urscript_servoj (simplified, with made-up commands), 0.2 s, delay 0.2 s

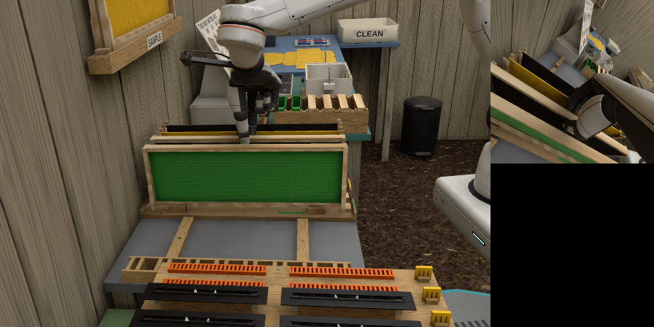R joints -2 25 82 -67 101 80, 645 -117 161, 1 0 -100, -20 -98 0, 18, tips 21 42 177, 35 81 178, 10 81 178, -14 61 80, -31 59 72. Torso joints 402. Base. Camera 703 847 537, -5 -91 -42, -100 8 -5
servoj([-0.0309, 0.4317, 1.4353, -1.1779, 1.7627, 1.3903])
rq_move(221)
set_thumb([0.021, 0.042, 0.177])
set_index([0.035, 0.081, 0.178])
set_middle([0.010, 0.081, 0.178])
set_ring([-0.014, 0.061, 0.080])
set_little([-0.031, 0.059, 0.072])
set_torso([0.402])
set_base([0.000, 0.000, 0.0000])

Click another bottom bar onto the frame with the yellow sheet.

servoj([-0.0034, 0.4095, 1.3944, -1.2025, 1.8126, 1.3065])
rq_move(199)
set_thumb([0.021, 0.039, 0.177])
set_index([0.034, 0.090, 0.178])
set_middle([0.010, 0.090, 0.178])
set_ring([-0.014, 0.058, 0.088])
set_little([-0.030, 0.057, 0.079])
